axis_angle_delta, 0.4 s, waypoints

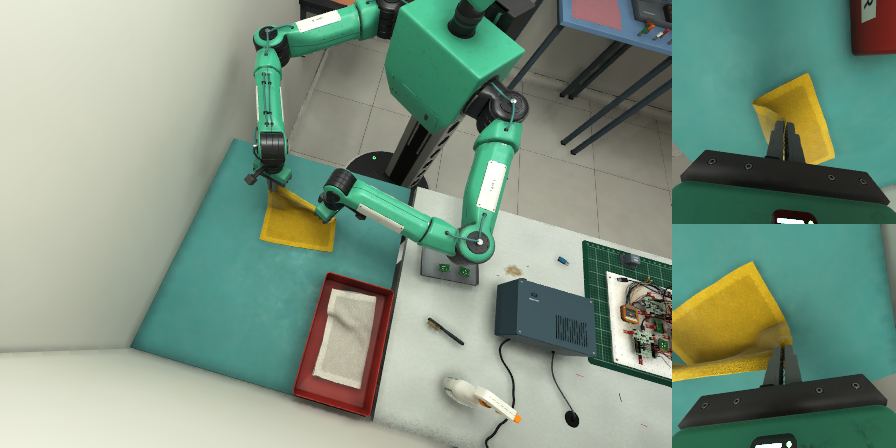R 680 -61 109, 11 0 -99, 41 -91 4, 4. L 600 136 106, 11 -1 -99, 98 17 10, 4. Base. Camera 878 399 1020, -29 -23 -93, -79 61 10

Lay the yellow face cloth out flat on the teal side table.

right position: -6.8 -3.1 -5.8; rotation: -0.32 0.91 -0.25 7.5; gripper: 0.4
left position: -6.8 -3.2 -5.8; rotation: -0.03 0.61 -0.79 15.3; gripper: 0.2
base: 0.0 0.0 0.0
